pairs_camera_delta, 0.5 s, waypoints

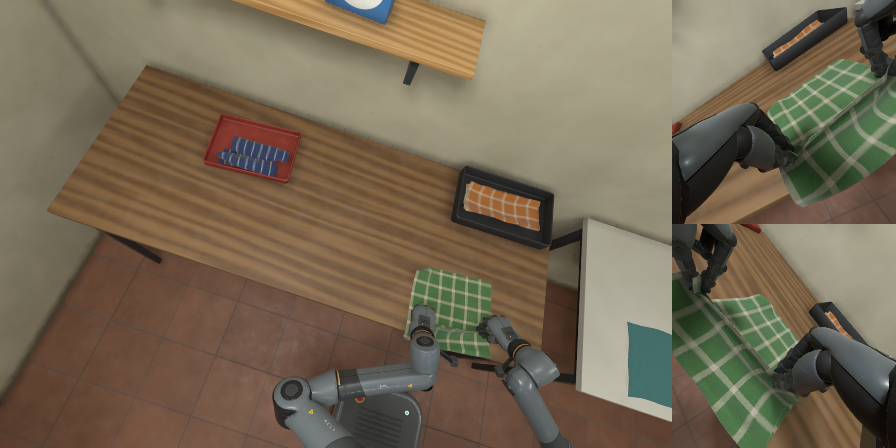R 472 344 1079, -11 33 94, -17 -93 31, 0, tips 18 39 125, 24 53 126, 6 48 125, -14 43 57. L 271 314 1071, 0 37 93, -27 89 -36, 0, tips 17 -39 125, 24 -52 125, 6 -50 125, -14 -42 56. Base. Camera 1146, 11 -33 -94

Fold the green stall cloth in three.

R: position x=-6 y=+26 z=-28 rotation rx=+16.2 ry=+5.1 rz=-0.1 thumb thumb_x=+0 thumb_y=+16 thumb_z=-5 index index_x=-1 index_y=-11 index_z=-4 middle middle_x=+0 middle_y=-6 middle_z=-3 ring ring_x=+0 ring_y=-1 ring_z=+1 | L: position x=-7 y=+21 z=-21 rotation rx=+16.1 ry=+4.8 rz=-0.2 thumb thumb_x=+1 thumb_y=-15 thumb_z=-5 index index_x=-1 index_y=+9 index_z=-3 middle middle_x=+0 middle_y=+5 middle_z=-2 ring ring_x=+0 ring_y=+1 ring_z=+0 | base forward=+0 left=+0 turn_left=+0.0
